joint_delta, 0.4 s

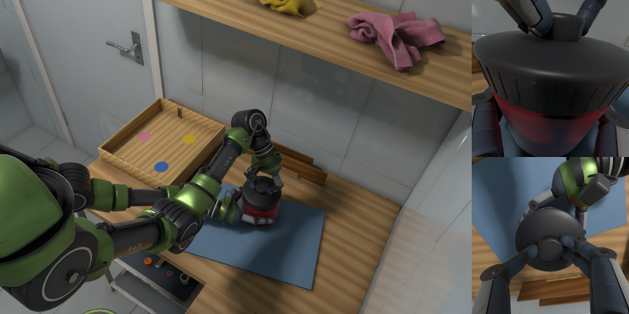R joints -7 38 69 -41 -104 -100, 682 -213 145, -1 1 -100, -10 99 1, 34, tips 0 -27 144, 12 24 146, -12 25 146. L joints -32 29 39 103 -36 -14, 684 -213 52, 87 -43 -24, -45 -89 0, 118, tips 0 71 146, 12 -65 148, -12 -65 148. Torso joints 658. Base. Camera 40 -580 1071, 54 40 -74, 63 -77 5

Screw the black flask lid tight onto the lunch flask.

R526412649679737044498t500502500i500500500m500500500 L500501498502499499486t500467505i500535503m500534502 B500500500
